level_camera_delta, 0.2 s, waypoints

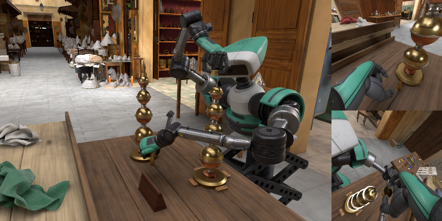R 179 131 903, 0 100 0, 76 0 -65, 14, tips 17 26 107, 17 65 108, 6 45 62, -10 43 56, -22 42 51. L -58 488 992, 6 82 57, 100 -1 -9, 21, tips 15 -21 125, 15 -72 125, 6 -43 74, -10 -40 66, -21 -39 60. Base. Camera 578, 1 29 96, 100 -2 0

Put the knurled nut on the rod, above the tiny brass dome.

R515507519500500500486t500505498i501494497m500500500r500500500l501498502 L500500500500501500500t500500500i500501500m500500500r500500499l500500499 B500500500
